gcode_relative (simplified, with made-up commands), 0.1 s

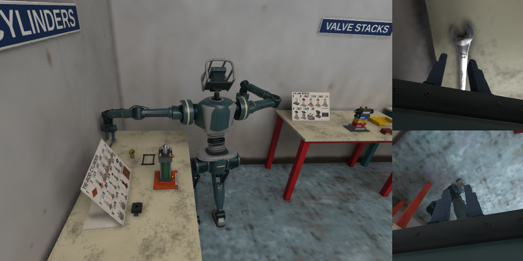R 333 -378 214, 1 -1 -100, -51 -86 0, 25. L 280 759 38, 0 1 -100, -44 -90 -1, 38. Base. Camera -1325 574 967, 83 -27 -48, -28 -96 5

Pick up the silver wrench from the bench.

G4 P0
